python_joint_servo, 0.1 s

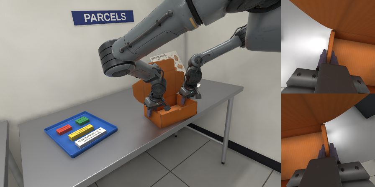R joints 61 23 -97 83 -55 -45 141, 523 -103 44, 40 -7 -91, -4 -100 6, 14. L joints 61 31 -96 87 -48 -43 128, 533 149 44, 42 3 -91, -5 -100 -5, 13. Torso joints 526. Base. Camera -153 585 490, 81 -46 -36, -52 -85 -9
right.servo_j([1.073, 0.401, -1.688, 1.455, -0.963, -0.793, 2.465])
right.gripper.move(0.014)
left.servo_j([1.061, 0.548, -1.675, 1.520, -0.838, -0.747, 2.240])
left.gripper.move(0.013)
torso.move(0.526)
base.move(0.000, 0.000, 0.000)

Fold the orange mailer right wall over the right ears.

right.servo_j([1.060, 0.371, -1.697, 1.417, -0.976, -0.808, 2.473])
right.gripper.move(0.011)
left.servo_j([1.050, 0.525, -1.691, 1.494, -0.843, -0.771, 2.239])
left.gripper.move(0.010)
torso.move(0.524)
